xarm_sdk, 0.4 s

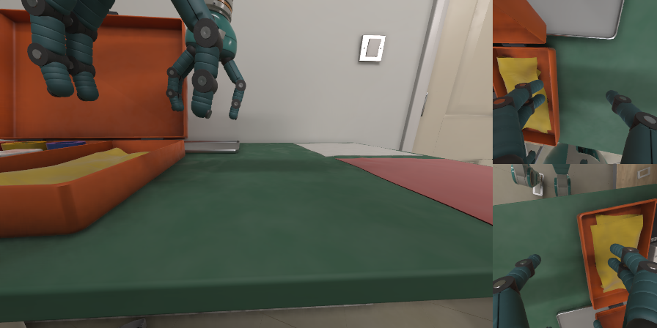R 327 148 1009, -2 14 -99, -16 98 14, 100, tips 0 -59 146, 12 58 146, -12 57 147. L 505 165 1009, -3 15 -99, 25 -96 -15, 90, tips 0 55 145, 12 -53 147, -12 -52 147. Base. Head 12 14. Camera 190 20 981, 95 19 -25, 20 -98 0
right.set_servo_cartesian([326.9, 148.4, 1008.7, 171.8, 0.2, -170.8])
right.set_gripper_position(672)
right.move_thumb(0.0, -59.1, 145.6)
right.move_index(11.5, 58.1, 146.5)
right.move_middle(-11.5, 57.3, 147.0)
left.set_servo_cartesian([504.7, 164.7, 1009.4, -171.3, -0.4, 14.8])
left.set_gripper_position(608)
left.move_thumb(0.0, 54.6, 145.3)
left.move_index(11.5, -52.9, 146.9)
left.move_middle(-11.5, -52.4, 147.0)
base.move(0.0, 0.0, 0.0)
head.move(11.6, 14.2)

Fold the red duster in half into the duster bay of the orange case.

right.set_servo_cartesian([327.2, 147.6, 1008.7, 171.7, 0.2, -170.8])
right.set_gripper_position(675)
right.move_thumb(0.0, -59.6, 145.3)
right.move_index(11.5, 58.0, 146.8)
right.move_middle(-11.5, 57.7, 147.0)
left.set_servo_cartesian([505.1, 163.9, 1009.4, -171.2, -0.4, 14.8])
left.set_gripper_position(609)
left.move_thumb(0.0, 54.3, 145.4)
left.move_index(11.5, -53.3, 146.9)
left.move_middle(-11.5, -52.7, 147.0)
base.move(19.2, -61.9, -5.4)
